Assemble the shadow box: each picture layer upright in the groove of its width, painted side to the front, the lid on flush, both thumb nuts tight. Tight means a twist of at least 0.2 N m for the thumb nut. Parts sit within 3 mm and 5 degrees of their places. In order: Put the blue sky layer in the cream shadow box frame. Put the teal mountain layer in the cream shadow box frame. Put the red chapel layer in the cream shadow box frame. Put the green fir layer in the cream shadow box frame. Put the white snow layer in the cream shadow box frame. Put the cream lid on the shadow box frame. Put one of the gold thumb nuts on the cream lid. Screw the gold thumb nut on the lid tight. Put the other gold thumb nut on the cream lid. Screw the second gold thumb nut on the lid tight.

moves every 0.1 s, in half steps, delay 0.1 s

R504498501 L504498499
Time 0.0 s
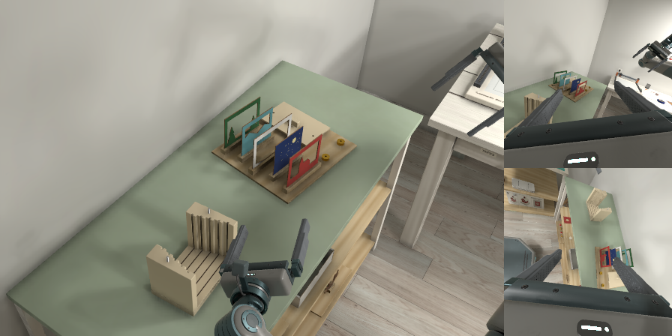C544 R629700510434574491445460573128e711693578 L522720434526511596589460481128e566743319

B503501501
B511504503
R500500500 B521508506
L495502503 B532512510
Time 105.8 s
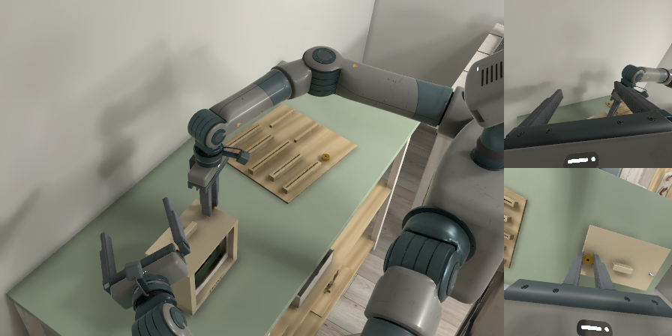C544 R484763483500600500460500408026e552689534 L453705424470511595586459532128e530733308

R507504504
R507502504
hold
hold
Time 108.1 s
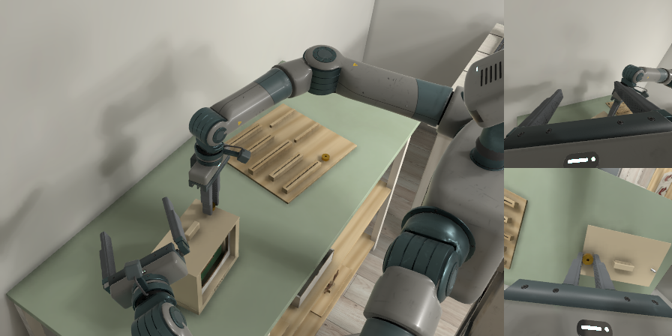C544 R485763483500600500460500408026e553689535 L453705424471511595586459532128e529733308

hold
R502504501
hold
R502506501
hold
R502504501
R502504501500502500500
R504502501
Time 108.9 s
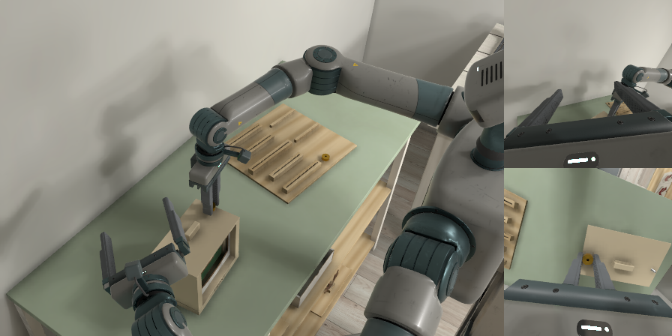C544 R485763483500600500460500408026e553690535 L453705424470511595586459532128e529733308

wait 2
R504504501
R506504502
R508502502
R510502503
hold
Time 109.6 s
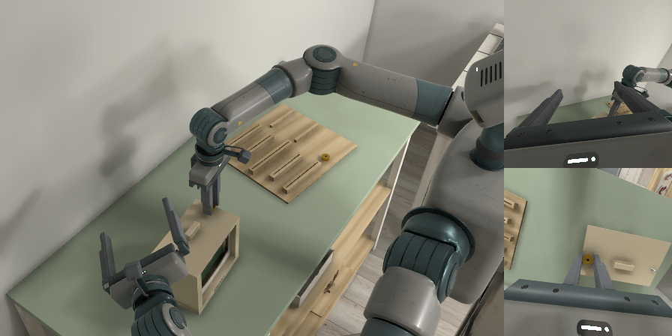C544 R485763483500600500459500409026e553689536 L452705424470511595586459532128e529733308

R512504501
R516504502
R516502500
R502498501500500500500
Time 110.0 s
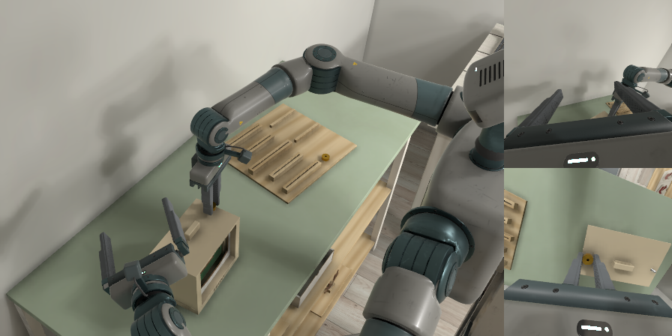C544 R485763484499600500459500409026e553689537 L452705424470511595586459532128e529733308

hold
hold
hold
hold
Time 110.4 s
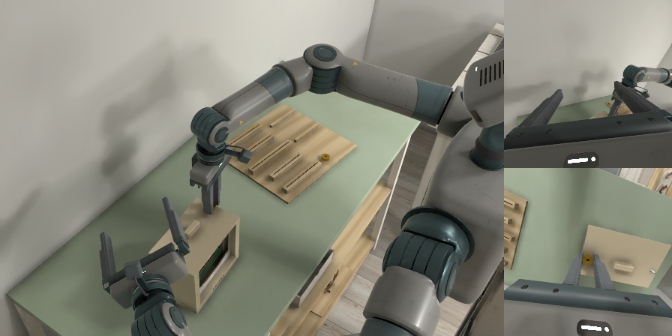C544 R485763484499600500459500409026e553689536 L453705424471511595586459532128e529733308

R503498497500546500500
R503498497498592499500
R503498497498626499500
R503498497498634501500
